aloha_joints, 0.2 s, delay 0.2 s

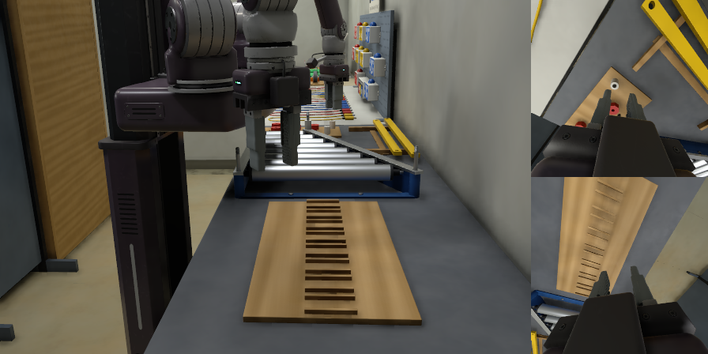R joints 52 -3 37 121 0 25 0, 220 -389 148, 0 0 -100, -79 -61 0, 40. L joints 63 27 30 94 1 30 -28, 237 530 83, 0 -2 -100, 59 -80 2, 30. Torso joints 707. Base. Camera 350 -1073 325, -20 94 -28, 98 20 -3
[1.100, 0.475, 0.529, 1.634, 0.023, 0.515, -0.483, 0.32, 0.903, -0.046, 0.639, 2.110, 0.006, 0.437, 0.002, 0.43, 0.707, 0.000, 0.000, 0.000]

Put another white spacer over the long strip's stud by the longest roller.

[1.115, 0.509, 0.525, 1.602, 0.009, 0.510, -0.485, 0.32, 0.902, -0.047, 0.639, 2.111, 0.004, 0.436, 0.005, 0.43, 0.707, 0.000, 0.000, 0.000]
